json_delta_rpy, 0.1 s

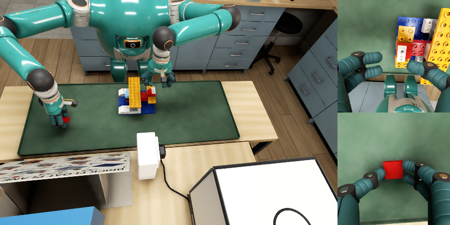R 555 -297 23, 0 -1 -100, 100 -8 0, 26, tips 0 -22 146, 12 21 147, -12 22 147. L 482 87 125, -1 0 -100, -1 -100 0, 34, tips 0 27 130, 12 -24 131, -12 -24 131. Base. Camera 1027 -29 778, -52 18 -83, 15 98 12

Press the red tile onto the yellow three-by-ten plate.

{"left": {"position": {"x": -0.6, "y": 26.0, "z": 6.9}, "rotation": {"roll": 0.3, "pitch": -0.5, "yaw": 0.0}, "grip": 0.47, "thumb": {"thumb_x": 0.0, "thumb_y": -0.6, "thumb_z": -1.5}}}
